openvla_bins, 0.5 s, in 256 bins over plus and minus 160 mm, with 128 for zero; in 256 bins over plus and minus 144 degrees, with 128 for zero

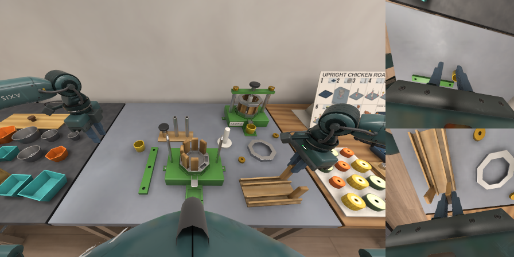R 342 131 467, 0 73 68, -8 -68 73, 11. L -355 28 523, 0 73 68, 1 -68 73, 31. Base. Head 0 43. Camera 527, 0 -73 -68

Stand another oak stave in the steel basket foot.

37 116 97 128 119 119 0 128 128 128 128 128 128 72 128 128 128 128 128
